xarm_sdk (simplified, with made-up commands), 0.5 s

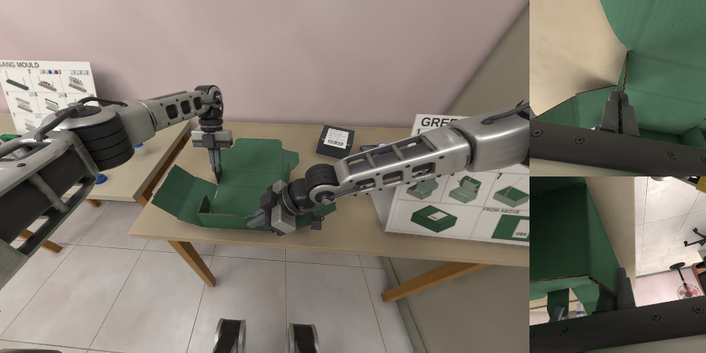R 351 46 47, 1 67 -74, -100 1 0, 3. L 533 183 60, -37 -1 -93, -1 -100 2, 2. Base. Head 3 46. Camera 120 4 451, 70 4 -72, 5 -100 0
right.set_servo_cartesian([351.3, 45.8, 46.9, -179.6, 42.1, -90.5])
right.set_gripper_position(21)
left.set_servo_cartesian([532.5, 182.8, 59.5, 178.9, 21.8, -1.0])
left.set_gripper_position(16)
base.move(0.0, 0.0, 0.0)
head.move(2.9, 45.8)

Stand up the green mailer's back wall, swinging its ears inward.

right.set_servo_cartesian([350.8, 46.1, 45.9, -179.9, 42.0, -90.7])
right.set_gripper_position(0)
left.set_servo_cartesian([504.7, 181.8, 61.8, 181.9, 4.0, 0.7])
left.set_gripper_position(0)
